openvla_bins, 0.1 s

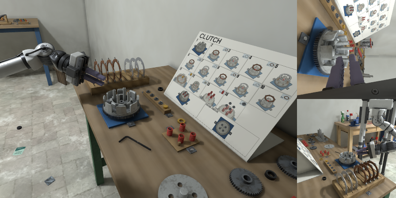R -172 -68 657, 90 44 -4, 37 -80 -48, 12. Base. Camera 392, 5 -86 -51

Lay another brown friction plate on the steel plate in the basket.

126 118 131 123 117 137 28 128 128 128
